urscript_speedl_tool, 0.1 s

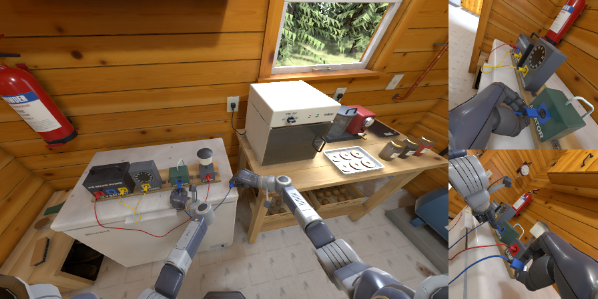R 43 647 462, -59 76 29, -73 -65 21, 4, tips 15 33 124, 16 59 125, 7 45 63, -10 43 56, -22 42 51. L -222 676 446, -17 43 89, 97 -7 22, 1, tips 13 -40 124, 19 -65 128, 6 -46 122, -10 -43 56, -22 -42 51. Base. Head 0 42. Camera 737, 0 67 74, 100 0 0

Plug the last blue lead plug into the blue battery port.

speedl(in_tool([0.000, 0.000, 0.000, 0.00, 0.00, 0.00]), a=5) # right
rq_move(255) # right
set_thumb([0.000, 0.000, 0.000]) # right
set_index([0.000, 0.000, 0.000]) # right
set_middle([0.000, 0.000, 0.000]) # right
set_ring([0.000, 0.000, 0.000]) # right
set_little([0.000, 0.000, 0.000]) # right
speedl(in_tool([0.010, 0.001, 0.019, 0.00, 0.01, 0.06]), a=5) # left
rq_move(255) # left
set_thumb([0.000, 0.000, 0.000]) # left
set_index([0.000, 0.000, 0.000]) # left
set_middle([0.000, 0.000, 0.000]) # left
set_ring([0.000, 0.000, 0.000]) # left
set_little([0.000, 0.000, 0.000]) # left
set_base([0.000, 0.000, 0.00])
set_head([0.00, 0.00])
